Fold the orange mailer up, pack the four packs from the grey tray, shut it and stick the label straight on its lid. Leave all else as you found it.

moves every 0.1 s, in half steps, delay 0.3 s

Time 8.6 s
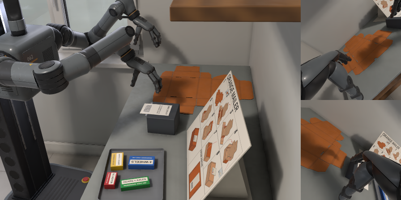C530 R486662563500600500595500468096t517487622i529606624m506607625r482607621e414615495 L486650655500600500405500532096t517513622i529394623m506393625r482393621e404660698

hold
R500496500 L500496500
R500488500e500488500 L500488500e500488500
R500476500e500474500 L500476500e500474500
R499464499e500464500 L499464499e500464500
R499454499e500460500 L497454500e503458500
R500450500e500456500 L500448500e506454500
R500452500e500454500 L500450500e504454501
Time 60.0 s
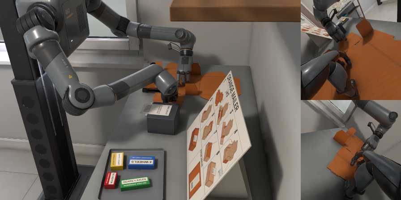C530 R509693572503599513520486597030t518514608i527576609m506544575r487540567e433637495 L529693624502600503519496598027t517484607i527424609m506456575r487460566e455635677

R503510514t498506499
hold
Rt498507499
R505506513
R505502513t499508499
R505500513 Li501485505
R505498513t499509498
R505496513
R506494511t499510497 L497524500
R505490513
R506488514t499511496
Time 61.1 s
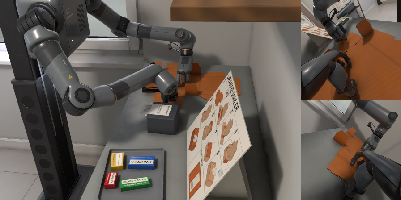C530 R509693572503599513520486597030t517514609i527576609m506544575r487540567e433637495 L529693624501600503518497598027t517484607i527424609m506456575r487460566e455635677

R506486517
R508484518
R508482521t500510496
R506482522
Rt499509496
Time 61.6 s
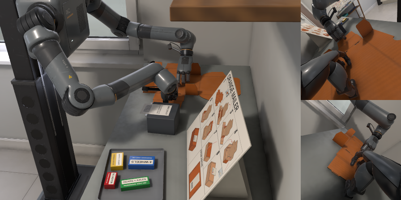C530 R509691572503599514520486597028t517516608i527576609m506544575r487540567e433637494 L529693624502600503518496598027t517484607i527425609m506456575r487460566e455635677

R505498521 L497524500
hold
Li501484505
Rt500499500
R504500496t501494503 L497524500
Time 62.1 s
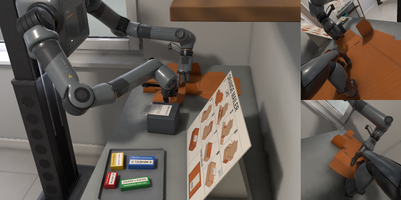C530 R509687573503599514520486597025t517519606i527576609m506544575r487540567e433636495 L529693624502600503519496598027t517484607i527424609m506456575r487460566e455635677

R499500480503500500500t501493503 L496524499i501490505
R498504468506500500500t501495502 Li501491505
R499516475 L496524499
R501528490 Li501491505
R503530500t500499500 Li501491505
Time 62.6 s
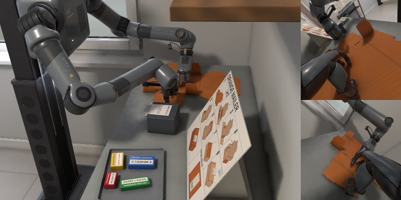C530 R509688573503599516519484597025t517519607i527576609m506544575r487540567e432636493 L529693624501600503518497598028t517484607i527421609m506456575r487460566e455635677

R504524504 L497524503
R504516501 Li501491505
hold
R503504500500500500500
hold
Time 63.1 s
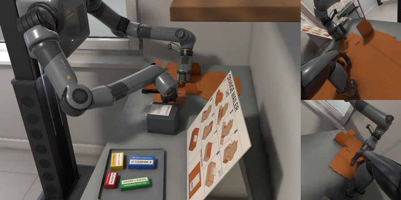C530 R509693571503599517519483597027t517517607i527576609m506544575r487540567e431637494 L529693624501600503518497598028t517484607i527422609m506456575r487460566e455635677

Li500492505
hold
R504504501
R506506508499500501500
R506506514497500500500t500500501
R506508517
R505506515t500500501 Li500492505
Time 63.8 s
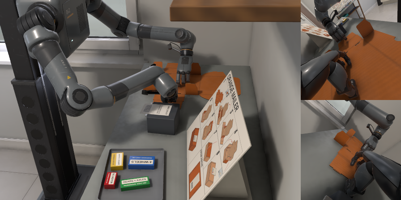C530 R509693572503599516519483597027t517517607i527576609m506544575r487540567e431637495 L529693624501600503518497598027t517484607i527423609m506456575r487460566e455635677

R503508514 L499524504
R505506513
R505498510514500500500
R503488508525498496500t499503499
R503480508532498495500
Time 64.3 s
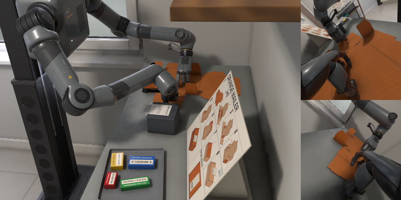C530 R509693573504599514519485597029t518514609i527576609m506544575r487540567e433637496 L529693623501600503519497598027t517484607i527424609m506456575r487460566e455635676

R505474510534500493500t499505498
R506470514531500493500t499505497 Li501491504
R506468520527500495500t499506497
R506470528
R508476532504498501500e514494502
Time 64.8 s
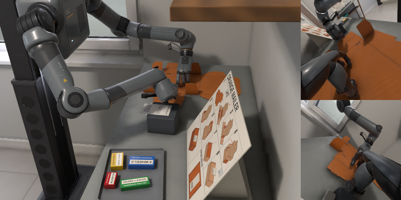C530 R509687573508592538518461590030t518514609i527576609m506544575r487540567e427640494 L529693624501600503518497598026t517484607i527425609m506456575r487460566e455635677

R508480538492498503500t499503499 Li501489505
R508488541483500503500
R510494542479500505500t499501500 Li501488505
R509500537478500506500
R508504524485500505500t500499501
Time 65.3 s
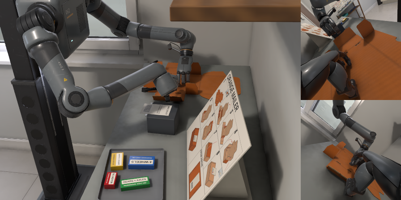C530 R511680579508592537518462591024t517519606i527576609m506544575r487540567e430638494 L529693624502600503518496598026t517484607i527425609m506456575r487460566e455635677

Rt500498502 L497524500i501488505
Rt500497502
Rt500497502
R503510503t500496502
Rt500497502
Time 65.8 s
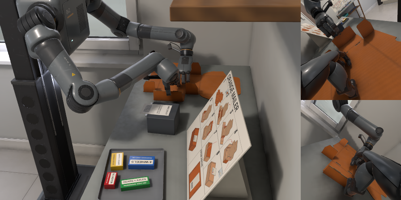C530 R511678584505596526518473595024t517519606i527576609m506544575r487540567e436635496 L529693624502600503518497598027t517484607i527424609m506456575r487460566e455635677

Rt500497502
hold
Li501487505
hold
R503512503500500500500t500500501i500498500
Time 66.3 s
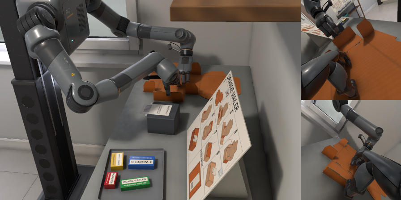C530 R511678583506596526518473595027t517516607i527576609m506544575r487540567e436635496 L529693624502600503518497598026t517484607i527425609m506456575r487460566e455635677

R498508487489500503500t501503500i500497499
R495506468476500505500t501509499i500491498m500500497r500500497 Li501486505
R494520451480500503500t501517496i499486495
R493546441492502503500t502521494i499482493m500500497r500500497
R496560458t499498501i500502502m500500502r500500502
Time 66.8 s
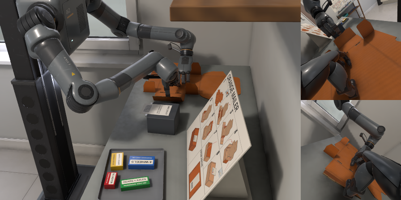C530 R510679580504598517518482597023t518519608i526573608m506544574r487540566e437634494 L529693624501600503518497598027t517484607i527424609m506456575r487460566e455635677

R501560484t499493502i500502503r500500502
R506542517t499490504i501508506r500500503 Li501486505
R509522537t499497501i500503502r500500501
R509508531t500500501
hold
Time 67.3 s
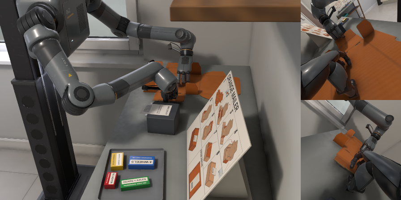C530 R509692573503599514519486597013t517525607i526565608m506544574r487540566e434635493 L529693624501600503518497598027t517484607i527424609m506456575r487460566e455635677

hold
hold
hold
hold
R504502501
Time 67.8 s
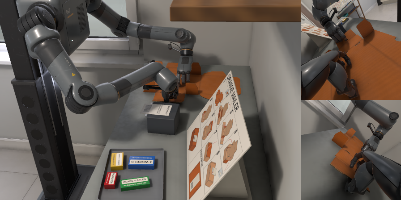C530 R510692577503599514520486597015t517525608i526568609m506544575r487540567e435636496 L529693624501600503518497598027t517484607i527424609m506456575r487460566e455635677

R504504501
R504504501
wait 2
R504490501504500498500t500502500i500498500
R504476504507498498500t500504499i500497499
R505472510508498500500t501511496i499490496m500500498r500500498
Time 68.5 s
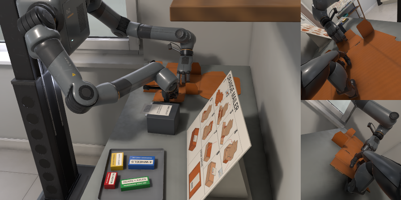C530 R510693577503599514520486597015t517525608i526568609m506544575r487540567e435636496 L529693624501600503518497598027t517484607i527424609m506456575r487460566e455635677

R506472514508500500500t502514495i499488494m500500497r500500497
R508476518508500500500t502518492i499485491
R508484518506500500500i499489494m500500497r500500497
R506492511i500494498m500500497r500500497
R504496504499502501500t503515493i500496500m500500497r500500497
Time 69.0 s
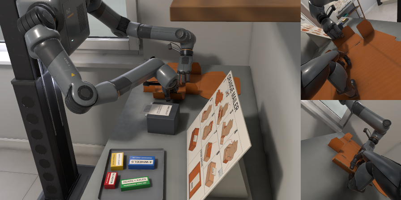C530 R510685580504598521519479596000t518534605i525555603m506544572r487541564e435636496 L529693624501600503519497598027t517484607i527424609m506456575r487460566e455635677

Rm500500497r500500497 L497522500
R504498504499500499500t503522489i499489496m500500497r500500497
R504486507497500497500t503523488m500500497r500500497
R506470511496502496500i499488494m500500497r500500497
R508458521494502495500m500500497r500500497
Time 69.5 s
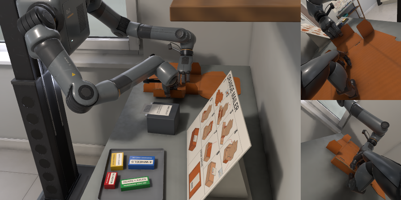C530 R511684581504598520518479596000t518535606i524551603m506544568r487543563e436635496 L529693624501600503519497598027t517484607i527424609m506456575r487460566e455635677

R508452529491500495500t504523486i499488492m500500497r500500498
R511452538487500493500m500500497r500501498 Li501487505
R513456548484502493500t504523485i499487491r500500498
R514462558483502495500 Li501489505
R514468563483502495500 L496524502i501491505
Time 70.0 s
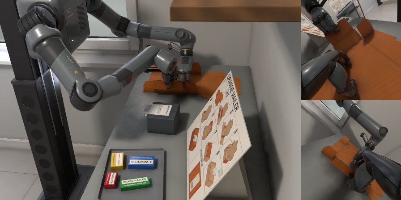C530 R512673587509599513518486597000t518535608i524551605m506546565r486543559e441633498 L529693624501600503518497598028t517484607i527422609m506456575r487460566e455635677

R514478560483502495500t505526483i499482487r500500498
R513482556482500496500i498481484 Li500493505
R511490555480500498500
R511500552480502498500t503520488i499483487 Li500494505
R508498538489500497500t501507496i500494496r500500501
